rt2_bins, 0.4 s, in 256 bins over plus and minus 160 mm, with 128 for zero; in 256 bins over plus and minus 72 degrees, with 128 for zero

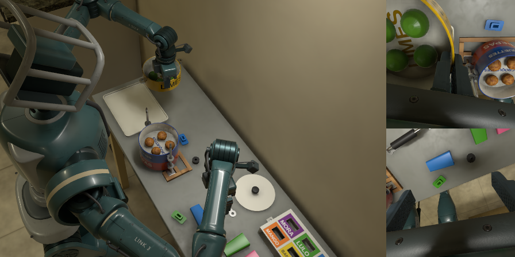R 380 -280 247, 1 0 -100, -12 -99 0, 110. L 435 203 208, 0 0 -100, -15 -99 0, 4. Base. Camera 63 -684 1214, 29 53 -80, 90 -44 4

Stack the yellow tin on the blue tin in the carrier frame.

0 128 128 128 128 128 128 0 120 81 156 129 128 183 254 128 128 128
